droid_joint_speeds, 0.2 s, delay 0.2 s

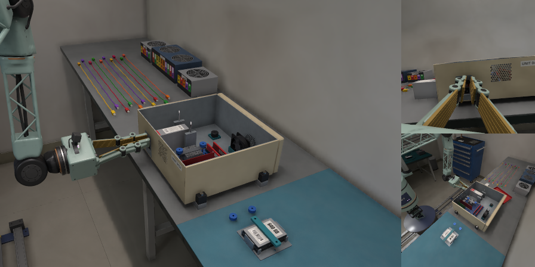R joints -64 70 124 -115 96 25, 607 499 892, 100 -1 0, -1 -98 -22, 13. Torso joints 149. Base. Camera 283 -414 1512, 44 73 -52, 87 -49 5

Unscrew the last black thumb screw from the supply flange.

[0.00, 0.00, 0.01, -0.01, 0.00, -1.54, 0.95, 0.000, 0.000, 0.000, 0.00]
